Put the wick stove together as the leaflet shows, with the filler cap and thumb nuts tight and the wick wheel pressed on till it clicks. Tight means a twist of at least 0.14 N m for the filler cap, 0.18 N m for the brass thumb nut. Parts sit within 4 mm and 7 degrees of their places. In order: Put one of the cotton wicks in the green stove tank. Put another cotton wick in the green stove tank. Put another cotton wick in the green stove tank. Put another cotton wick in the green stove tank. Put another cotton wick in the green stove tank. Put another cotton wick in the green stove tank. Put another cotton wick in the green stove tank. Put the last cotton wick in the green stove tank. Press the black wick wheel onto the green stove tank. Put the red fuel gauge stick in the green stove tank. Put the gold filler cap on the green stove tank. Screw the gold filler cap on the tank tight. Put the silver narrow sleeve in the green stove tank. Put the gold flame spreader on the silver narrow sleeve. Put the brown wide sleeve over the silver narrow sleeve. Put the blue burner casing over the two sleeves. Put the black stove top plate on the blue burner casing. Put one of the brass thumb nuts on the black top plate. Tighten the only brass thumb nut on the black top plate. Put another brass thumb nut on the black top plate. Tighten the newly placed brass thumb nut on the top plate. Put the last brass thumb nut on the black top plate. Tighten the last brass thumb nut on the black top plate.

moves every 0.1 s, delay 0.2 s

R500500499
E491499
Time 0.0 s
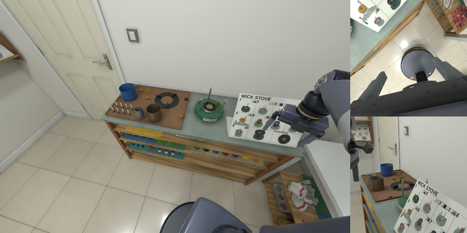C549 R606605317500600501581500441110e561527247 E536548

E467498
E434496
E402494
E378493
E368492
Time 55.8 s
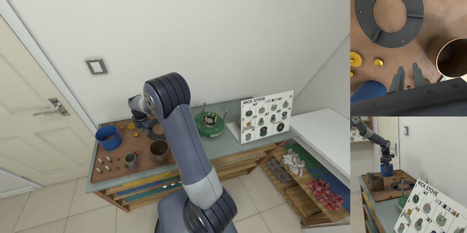C546 R453655366500600500583500444021e497546313 E484545

R455505474500501500500
R455505474500502500500
R456505474
R456506473500501501500
R457507472500501501500
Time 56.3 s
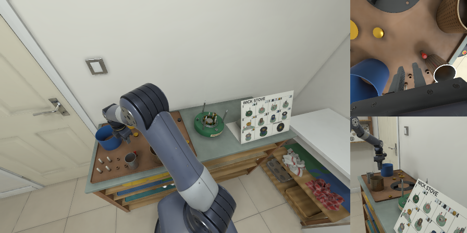C546 R428658352501600500581500442021e484551308 E484545

R459509472500501501500
R462511474500501501500
R472513481
R482514487500501500500
R492509494
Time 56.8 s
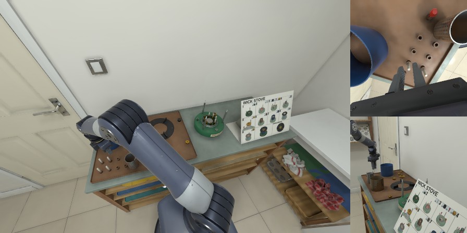C545 R405665337500600500580500440021e468561302 E484545

hold
hold
hold
hold
R502500500
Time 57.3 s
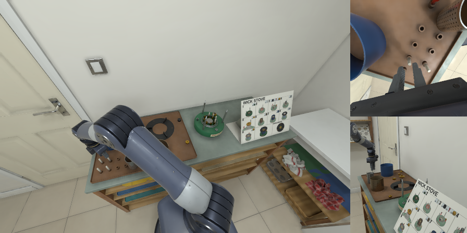C546 R402667335500600500580500440021e466564302 E484545

hold
R502499500
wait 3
R501507499
R502516499
R502519499
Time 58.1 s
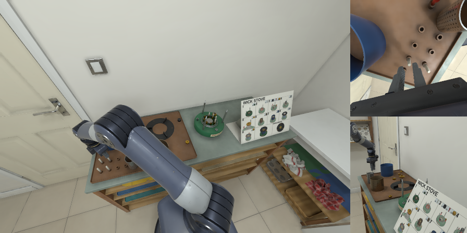C546 R403667336500600500580500440021e466563302 E484545

R501515500
R501509500
hold
hold
R501498499500500501479
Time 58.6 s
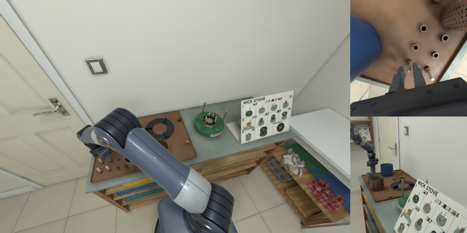C546 R403675335501600500580500440021e464567303 E484545

R501499499
hold
hold
R501497500
R502488500
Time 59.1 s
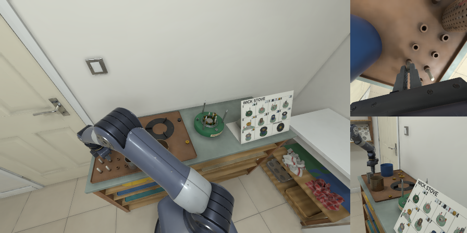C546 R403675335500600500580500440008e464567303 E484545

R505478501
R517476507
R531478515
R540482520
R546485522
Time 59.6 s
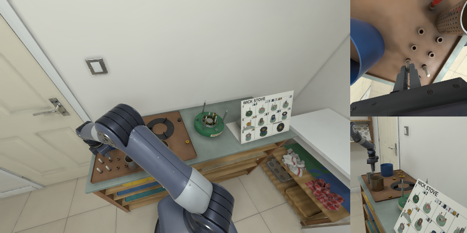C545 R406668337500600500580501440007e468562303 E484545

R547487523
R548488523500500499500
R549489523
R548491523
R547491523
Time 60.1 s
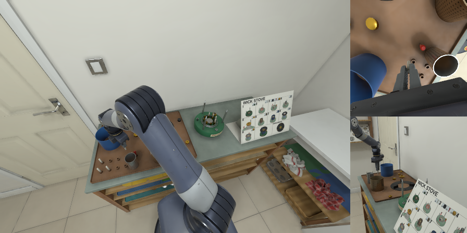C546 R432660350500600500580500440007e486549307 E484545

R548491524
R549492524
R549492524
R548492523
R547493523
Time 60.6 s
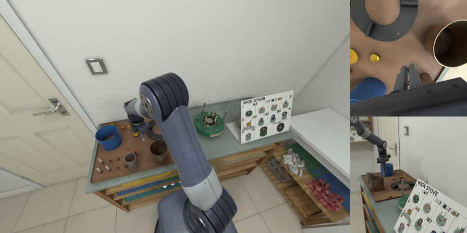C546 R458655364500600500580500440007e500544311 E484545

R548494523
R548494523
R548493523
R548494524
R548495523
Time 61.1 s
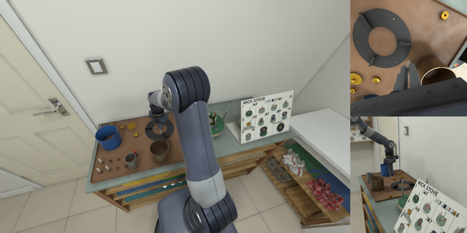C546 R484652377500600500580500440007e512542315 E484545

R548495523
R548494524500500500500
R548495524
R547496523
R548497523
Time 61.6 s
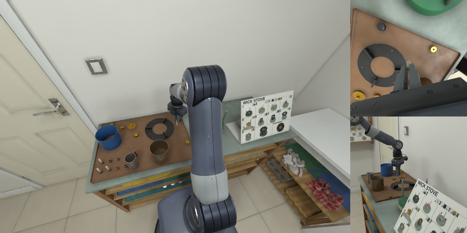C546 R510649390500600500580500440007e523544321 E484545

R547497523
R547497523
R548498524
R548500523
R546502523
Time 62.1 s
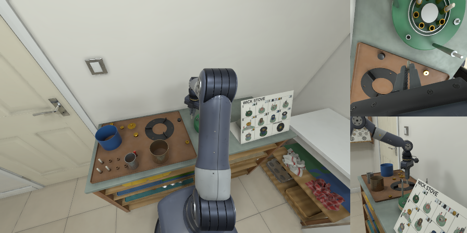C546 R533648402500600500580500440007e532549327 E484545

R543505521
R532510515
R520513509
R509509504
hold
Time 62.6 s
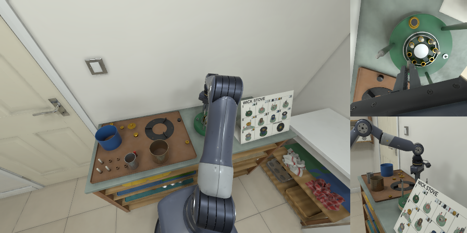C546 R556650414500600500580500440007e543559336 E484545

hold
hold
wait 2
R499499499
hold
R499499499
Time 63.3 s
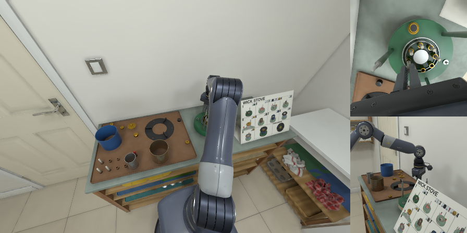C546 R558653415500600501580500440007e544561338 E484545

hold
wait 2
R500506498
R500512498
R500515499
R500515499
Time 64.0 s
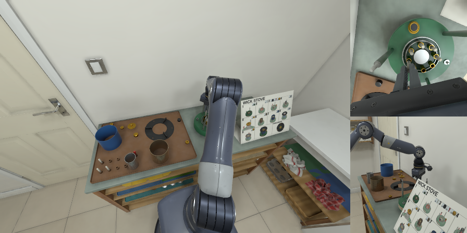C546 R558655415500600500580500440007e544561338 E484545

R500514499
R500512499500500500500
R500508499
hold
hold
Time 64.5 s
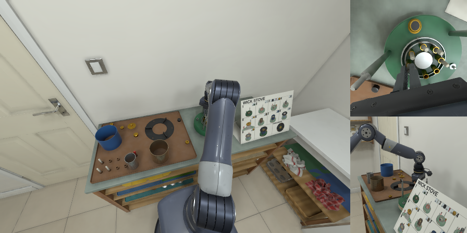C546 R558662415500600500580500440007e544564340 E484545

R500501499500500500514
hold
hold
hold
R500493499
R499482499
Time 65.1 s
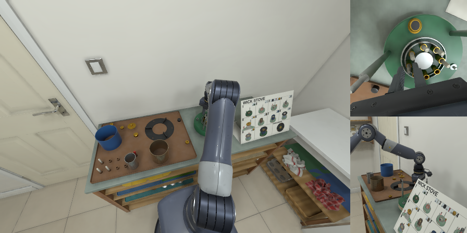C546 R558663415500600500580500440021e544565341 E484545

R491477494
R477480485
R465486477500499500500
R457491473
R455494472500499500500
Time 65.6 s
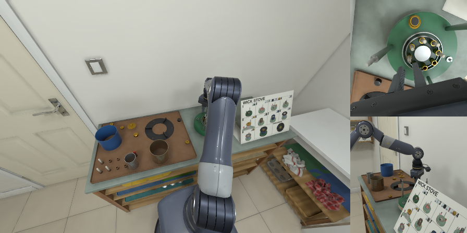C546 R551655411500600500580500440021e539556334 E484545

R454496471
R454497471499499500500
R454498471
R454499471500499501500
R454499471500498501500
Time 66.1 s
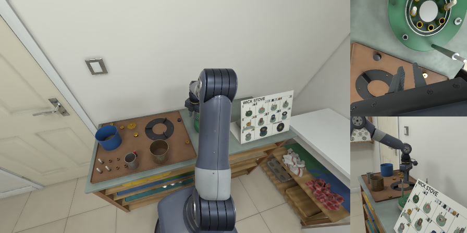C546 R529652397501600500581499441021e530547326 E484545

R454500471
R454500471500499500500
R454500471500499500500
R454501471500498501500
R455501472
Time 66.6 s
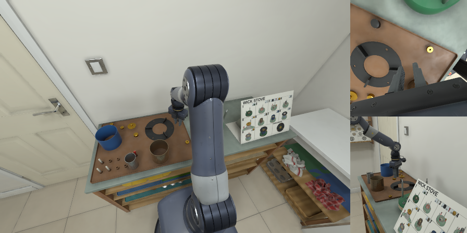C546 R501652380501600500582499443021e517541315 E484545

R455502472500499501500
R455502472500499500500
R454502471500499500500
R455502472500498501500
R456503472
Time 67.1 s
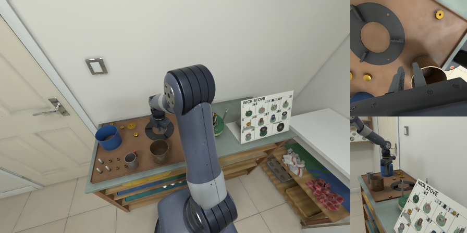C546 R478653366501600501584500445021e508540309 E484545

R455503472499499501500
R454503472499499500500
R454504472500498500500
R454504471
R455504472500499501500
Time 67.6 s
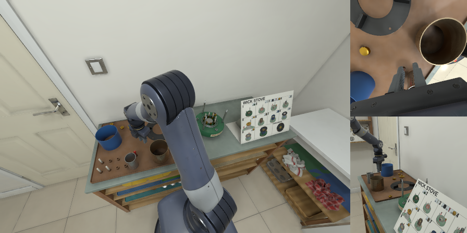C546 R450655349501600500585499447021e494542303 E484545

R456505473
R456506472500499501500
R455507472
R456508473500499501500
R458510474
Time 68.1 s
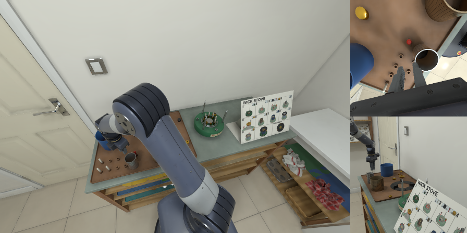C546 R428658335500600500586500449021e483547299 E484545

R465514478499499500500
R476518484499499500500
R488514492
R495506497
hold
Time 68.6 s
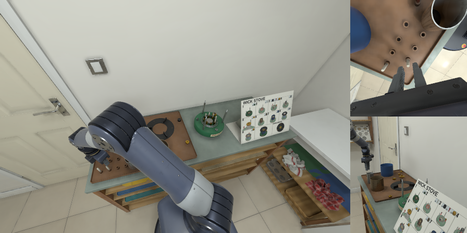C545 R407665323501600500587499450021e470556295 E484545

hold
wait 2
R502499500
hold
R502499500
hold
